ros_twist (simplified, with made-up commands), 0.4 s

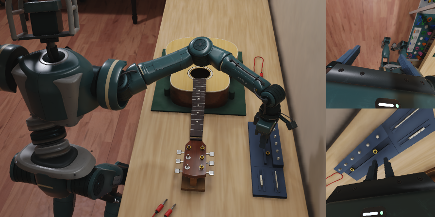R 59 -748 78, 0 0 -100, -97 25 0, 19. L 308 281 344, 0 0 -100, 0 -100 0, 110. Base. Camera -1027 -720 1119, 73 23 -65, 28 -96 -2

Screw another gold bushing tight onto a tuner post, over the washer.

right_twist: {linear: {x: 0.024, y: -0.048, z: -0.046}, angular: {x: 0.02, y: 0.01, z: 0.92}}
right_gripper: {position: 0.019}
left_twist: {linear: {x: 0.000, y: 0.000, z: 0.000}, angular: {x: 0.00, y: 0.00, z: 0.00}}
left_gripper: {position: 0.110}
cmd_vel: {linear: {x: 0.000, y: 0.000}, angular: {z: 0.000}}
